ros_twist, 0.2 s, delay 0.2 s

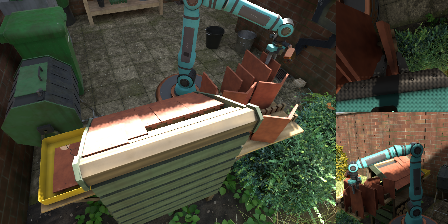R -66 526 898, 0 0 -100, -78 63 0, 28. Base. Camera 1204 502 1630, -57 -34 -75, -51 86 0

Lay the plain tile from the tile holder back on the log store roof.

twist: {linear: {x: -0.001, y: 0.000, z: -0.006}, angular: {x: 0.00, y: 0.00, z: 0.00}}
gripper: {position: 0.028}
cmd_vel: {linear: {x: 0.000, y: 0.000}, angular: {z: 0.00}}
